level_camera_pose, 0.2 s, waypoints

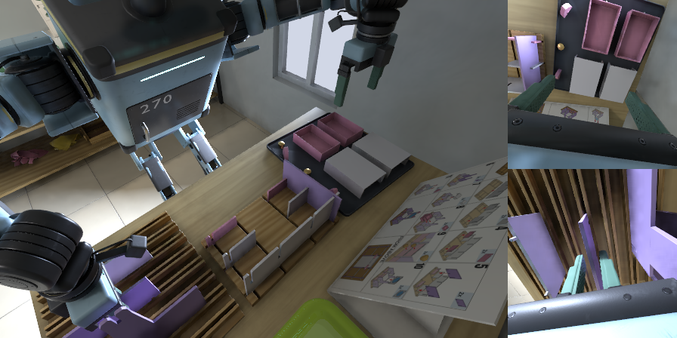R -257 471 127, 0 100 0, 66 0 -75, 22. L 230 323 539, 0 100 0, 81 0 58, 110. Base. Camera 1322, -3 73 68, 100 4 0
R436618282500600500566500425022 L558581385500600500581500558110 B500500500

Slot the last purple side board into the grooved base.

R436618282500600500566500425000
